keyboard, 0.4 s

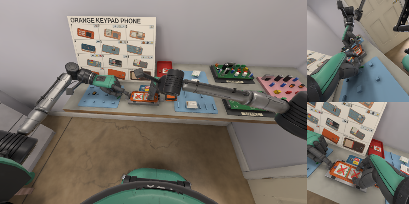R -22 401 342, -38 92 1, 9 3 100, 13, tips 15 27 124, 15 66 125, 7 44 69, -9 41 62, -21 40 56. L -178 436 367, 43 90 -2, -90 43 9, 0, tips 33 -78 95, 29 -110 121, 6 -40 64, -9 -38 59, -22 -38 55. Base. Head 5 46. Camera 431, -1 80 60, 100 1 0

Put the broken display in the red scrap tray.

R> r3 x3 middle 0 0 1
